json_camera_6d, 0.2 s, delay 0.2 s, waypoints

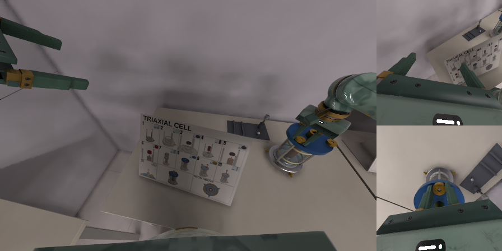R 428 50 476, 0 68 73, -57 -60 56, 29. L -246 -126 251, 42 -14 90, 62 77 -17, 110. Base. Camera 1446, 0 -68 -73
{"right": {"position": [0.428, 0.050, 0.476], "rotation": [-0.820, 0.417, -0.393, -0.572, -0.599, 0.560], "gripper": 0.029}, "left": {"position": [-0.246, -0.126, 0.251], "rotation": [0.665, -0.626, -0.407, 0.617, 0.768, -0.171], "gripper": 0.110}, "base": [0.000, 0.000, 0.000]}

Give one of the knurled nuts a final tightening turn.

{"right": {"position": [0.429, 0.051, 0.475], "rotation": [-1.000, -0.011, 0.015, 0.019, -0.732, 0.681], "gripper": 0.000}, "left": {"position": [-0.245, -0.126, 0.251], "rotation": [0.665, -0.625, -0.409, 0.618, 0.768, -0.169], "gripper": 0.110}, "base": [0.000, 0.000, 0.000]}
